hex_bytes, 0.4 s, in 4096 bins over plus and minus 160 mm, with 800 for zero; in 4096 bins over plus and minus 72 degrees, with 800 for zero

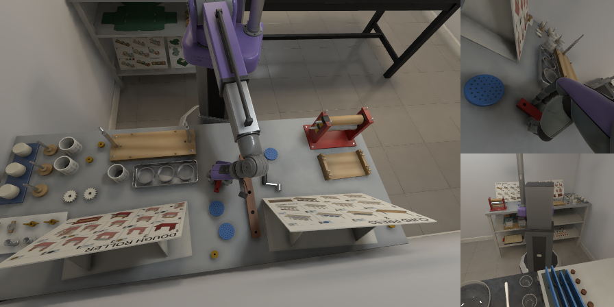R 11 831 271, 0 100 0, -97 0 23, 26, tips 15 27 121, 23 70 123, 6 68 122, -9 32 79, -18 33 71. Base. Camera 1705, 6 90 43, 100 -7 0

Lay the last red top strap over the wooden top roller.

800800800800800800D0780484F7FF8007CD8008007A47FE800800800800800800800800800
